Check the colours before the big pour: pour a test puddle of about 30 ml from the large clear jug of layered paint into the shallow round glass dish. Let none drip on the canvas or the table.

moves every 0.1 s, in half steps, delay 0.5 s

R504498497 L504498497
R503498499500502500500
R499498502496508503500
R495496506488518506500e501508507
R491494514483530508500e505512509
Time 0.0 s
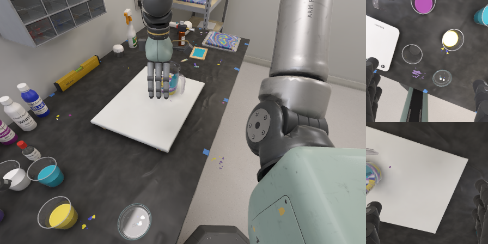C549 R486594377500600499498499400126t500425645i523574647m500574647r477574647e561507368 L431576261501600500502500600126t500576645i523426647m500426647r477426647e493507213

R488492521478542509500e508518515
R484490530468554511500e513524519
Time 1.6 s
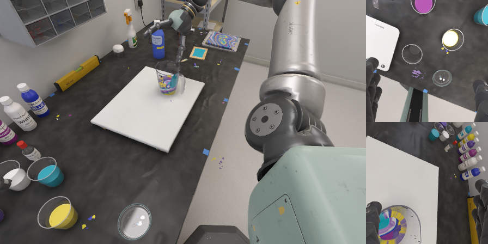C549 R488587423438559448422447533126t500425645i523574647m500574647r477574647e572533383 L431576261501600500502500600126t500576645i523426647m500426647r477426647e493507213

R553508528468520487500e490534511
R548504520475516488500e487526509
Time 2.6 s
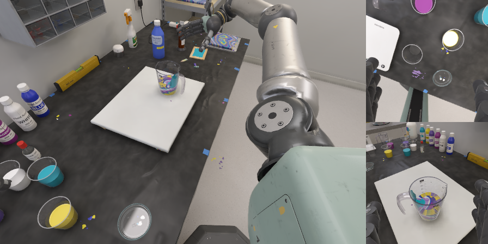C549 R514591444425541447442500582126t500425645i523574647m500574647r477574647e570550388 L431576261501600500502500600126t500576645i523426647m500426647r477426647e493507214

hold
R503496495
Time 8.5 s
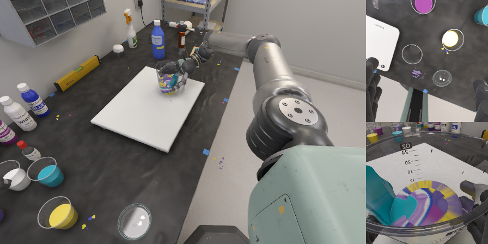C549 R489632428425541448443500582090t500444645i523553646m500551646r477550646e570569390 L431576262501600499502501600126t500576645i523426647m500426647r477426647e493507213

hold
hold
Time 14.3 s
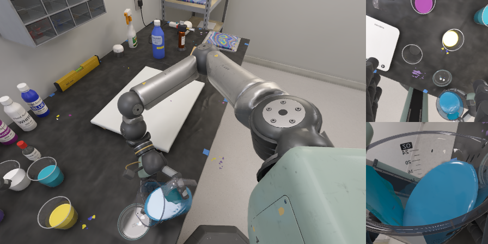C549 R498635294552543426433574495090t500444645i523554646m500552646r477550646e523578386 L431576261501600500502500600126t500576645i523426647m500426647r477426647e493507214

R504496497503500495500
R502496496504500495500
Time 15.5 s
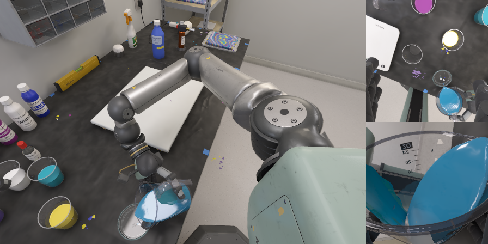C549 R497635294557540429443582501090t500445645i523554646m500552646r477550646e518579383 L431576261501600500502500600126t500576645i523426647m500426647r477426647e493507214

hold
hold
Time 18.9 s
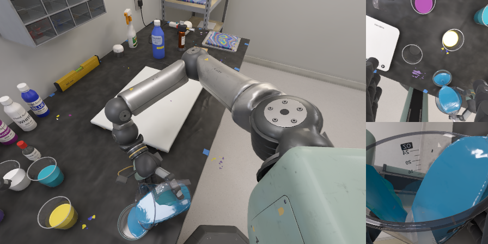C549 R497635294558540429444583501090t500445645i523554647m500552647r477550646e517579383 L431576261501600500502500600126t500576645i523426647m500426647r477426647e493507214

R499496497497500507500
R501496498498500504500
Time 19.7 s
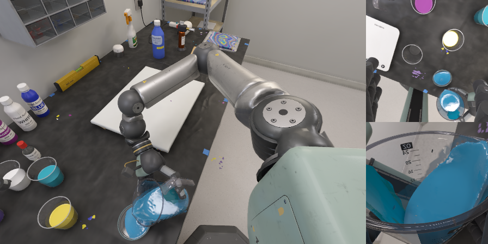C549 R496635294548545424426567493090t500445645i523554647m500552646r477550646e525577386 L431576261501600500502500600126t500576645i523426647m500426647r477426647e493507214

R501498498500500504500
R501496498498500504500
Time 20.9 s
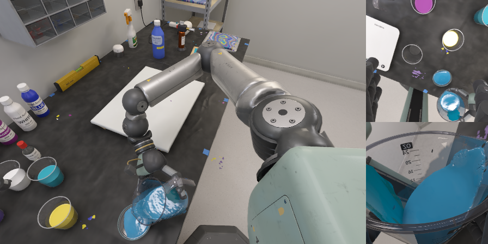C549 R495635293544545422421560491090t500445645i523554647m500552646r477550646e528576387 L431576261501600500502500600126t500576645i523426647m500426647r477426647e493507214

R503496499499500502500
hold
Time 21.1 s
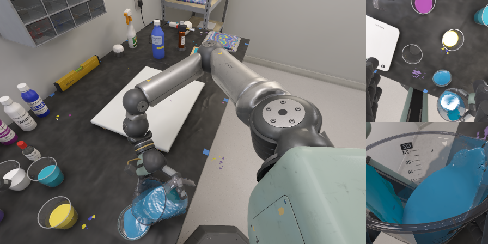C549 R495635293543546422420559491090t500445645i523554647m500552646r477550646e528576388 L431576261501600500502500600126t500576645i523426647m500426647r477426647e493507214

hold
hold
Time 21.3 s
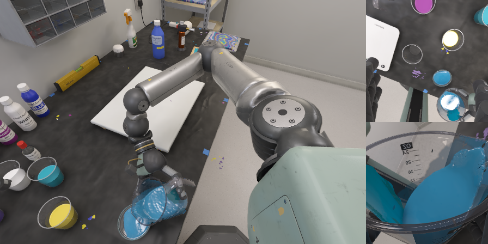C549 R495635293542546422419558490090t500445645i523554647m500552646r477550646e528576388 L431576261501600500502500600126t500576645i523426647m500426647r477426647e493507214

hold
hold
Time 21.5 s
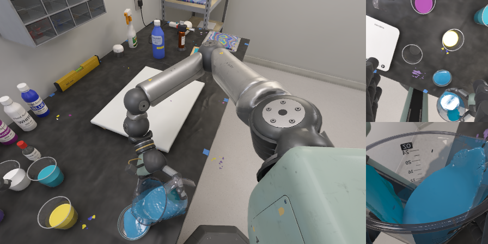C549 R495635293542546422419558490090t500445645i523554647m500552646r477550646e529576388 L431576261501600500502500600126t500576645i523426647m500426647r477426647e493507214

hold
R501498498497500505500
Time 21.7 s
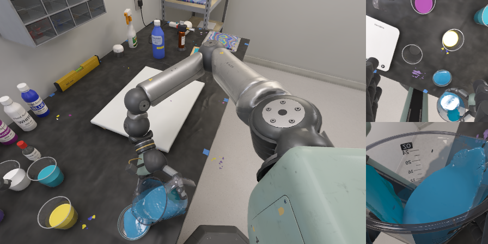C549 R495635293542546422419557490090t500445645i523554647m500552646r477550646e529576388 L431576261501600500502500600126t500576645i523426647m500426647r477426647e493507214

R499498497495500511500
R497496496494500517500
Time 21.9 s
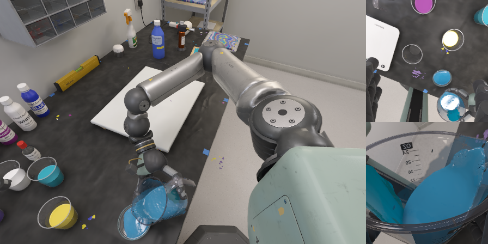C549 R495635293542546422419557490090t500445645i523554647m500552646r477550646e529576388 L431576261501600500502500600126t500576645i523426647m500426647r477426647e493507214

R497496496492500523500
R495490496488500525500
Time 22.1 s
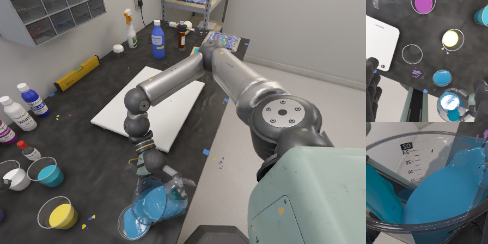C549 R495635293542546422419557490090t500445645i523554647m500552646r477550646e529576388 L431576261501600500502500600126t500576645i523426647m500426647r477426647e493507214

R494484495488500525500
R492482494491500524500
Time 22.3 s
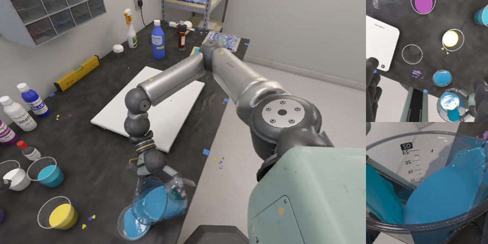C549 R495635293540546421417554489090t500445645i523554647m500552646r477550646e530576388 L431576261501600500502500600126t500576645i523426647m500426647r477426647e493507214

R494482495492500523500
R497486496493500514500
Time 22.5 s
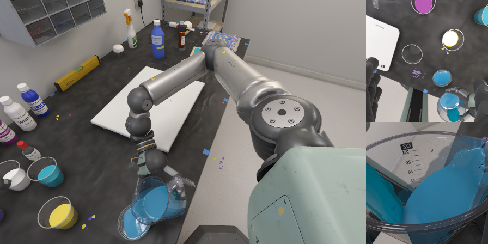C549 R494635293537546419412547487090t500445645i523554647m500552646r477550646e532575389 L431576261501600500502500600126t500576645i523426647m500426647r477426647e493507214

R500488500496500509500
R501484507497500507500
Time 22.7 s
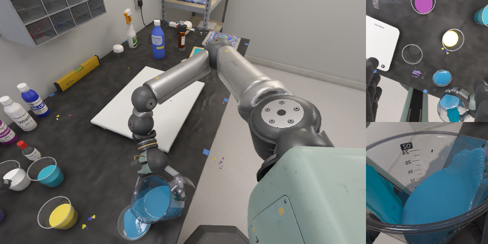C549 R493633292532546417408537485090t500445645i523554647m500552646r477550646e535574390 L431576261501600500502500600126t500576645i523426647m500426647r477426647e493507214

R502478519495500511500
R502474534494500513500
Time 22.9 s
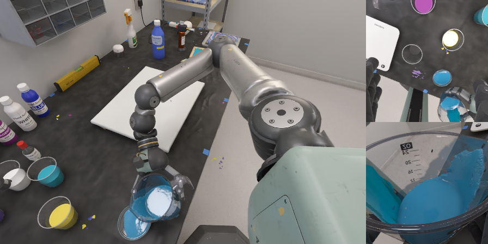C549 R492632292528546416406529484090t500445645i523554647m500552646r477550646e537573390 L431576261501600500502500600126t500576645i523426647m500426647r477426647e493507214

R501470549494502513500
R501470567494506513500
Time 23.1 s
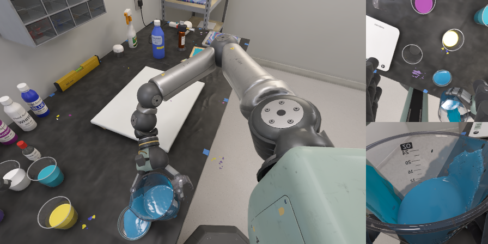C549 R492631292527545415405525483090t500445645i523554647m500552646r477550646e539572390 L431576261501600500502500600126t500576645i523426647m500426647r477426647e493507214

R502472580495510511500
R502474589497514512500
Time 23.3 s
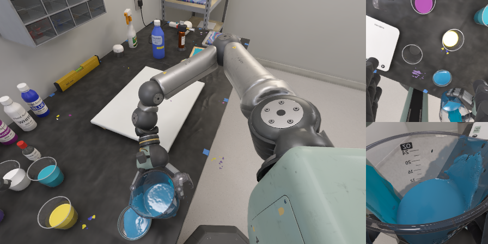C549 R492628295525544414404520483090t500445645i523554647m500552646r477550646e541571391 L431576261501600500502500600126t500576645i523426647m500426647r477426647e493507214

R504476595498516510500e563478497
R503478597498520508500
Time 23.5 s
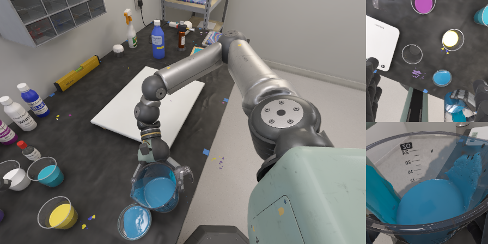C549 R492626299522544413403516483090t500445645i523554647m500552646r477550646e546568391 L431576261501600500502500600126t500576645i523426647m500426647r477426647e493507214

R501480596498522508500
R503484597499522506500
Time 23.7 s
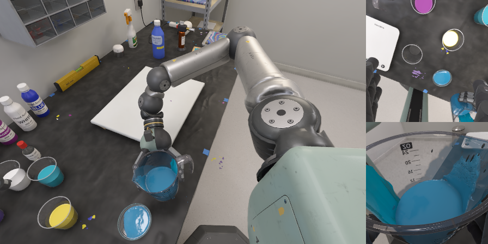C549 R491623308517543411402511487090t500444645i523554647m500552646r477550646e553564392 L431576261501600500502500600126t500576645i523426647m500426647r477426647e493507214

R503486597498524504500
R502488594498524504500
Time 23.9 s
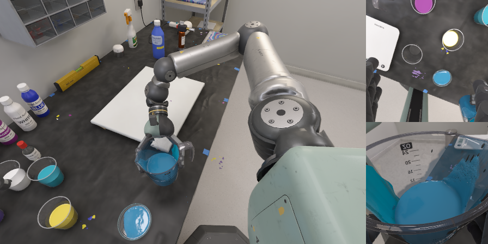C549 R491621319509542410401507493090t500444645i523554647m500552646r477550646e561561391 L431576261501600500502500600126t500576645i523426647m500426647r477426647e493507214

R502490594500524504500
R501490596501526503500
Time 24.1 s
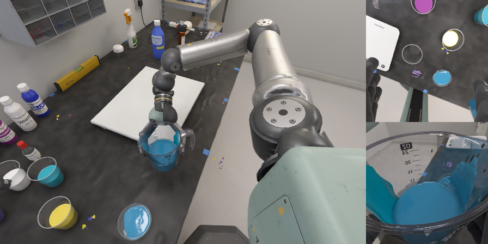C549 R491619330500542409400504501090t500444645i523554647m500552646r477550646e568558390 L431576261501600500502500600126t500576645i523426647m500426647r477426647e493507214

R502492594502526501500
R504494595500526500500
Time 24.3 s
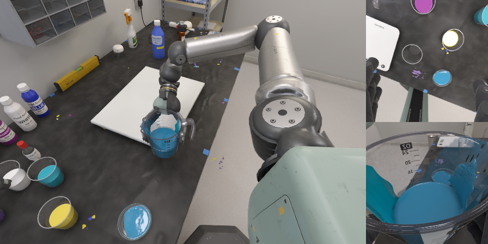C549 R491618341491541409401502510090t500444645i523554647m500552646r477550646e572556389 L431576261501600500502500600126t500576645i523426647m500426647r477426647e493507214

R504496590500526500500
R503496592500526500500
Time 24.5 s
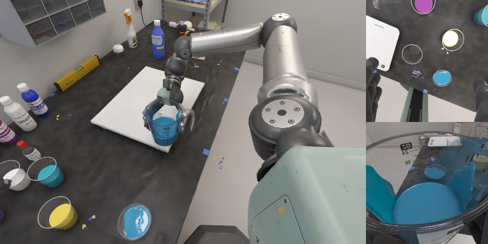C549 R491617352482540410402501520090t500444645i523554647m500552646r477550646e575554388 L431576261501600500502500600126t500576645i523426647m500426647r477426647e493507214

R503498592500528500500
R501500591502528501500
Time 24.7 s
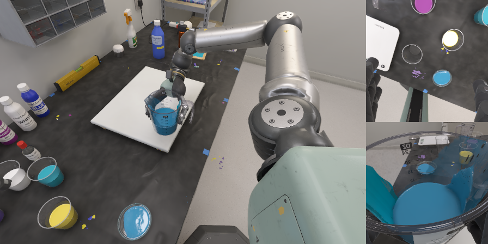C549 R490616362473541413404500530090t500444645i523554647m500552646r477550646e577553387 L431576261501600500502500600126t500576645i523426647m500426647r477426647e493507214

R501500591502528501500
R503504588500528500500
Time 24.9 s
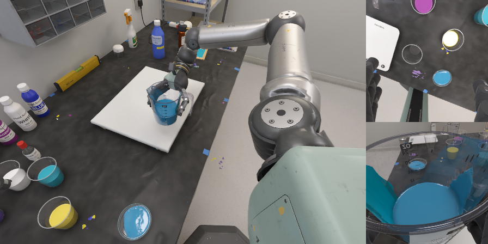C549 R490616373465540416408500539090t500444645i523554647m500552646r477550646e578553387 L431576261501600500502500600126t500576645i523426647m500426647r477426647e493507214

R503506588500528500500
R502510589500528500500
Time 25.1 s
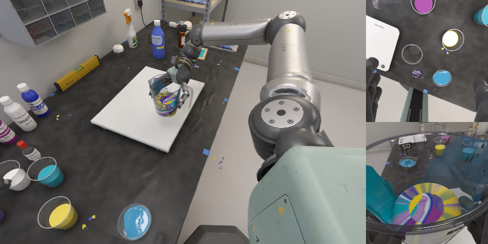C549 R490617386454540421414500551090t500444645i523554647m500552646r477550646e579553387 L431576261501600500502500600126t500576645i523426647m500426647r477426647e493507214

R503512588500528500500
R503516583502526501500
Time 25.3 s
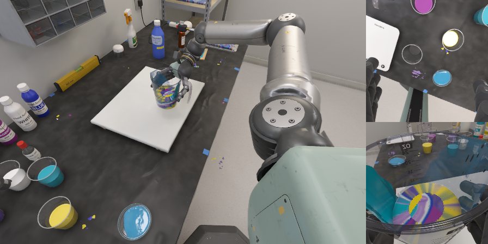C549 R490617394448541425418500557090t500444645i523553647m500552646r477550646e578555387 L431576261501600500502500600126t500576645i523426647m500426647r477426647e493507214

R503520572502524501500
R502524552500518500500
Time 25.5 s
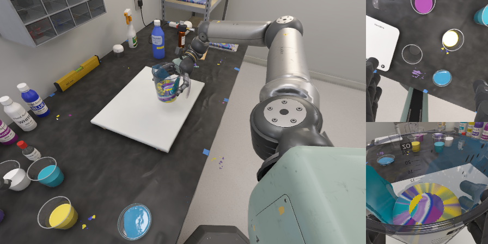C549 R490618404440540431424500565090t500444645i523553647m500552646r477550646e578557388 L431576261501600500502500600126t500576645i523426647m500426647r477426647e493507213

R502528534501512498500
R501530516501506498500
